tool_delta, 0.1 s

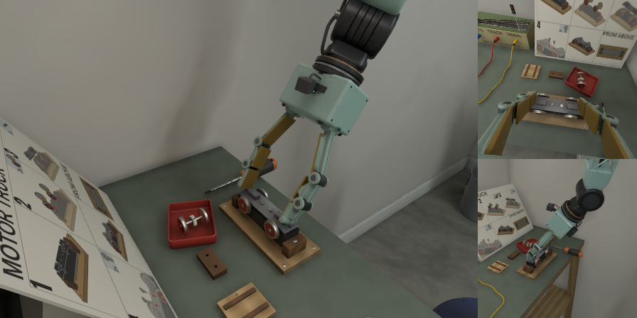R 56 390 485, -47 82 -33, -58 0 81, 111. Camera 477, 0 54 84, 100 0 0

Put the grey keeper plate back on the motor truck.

R499500501500500500491
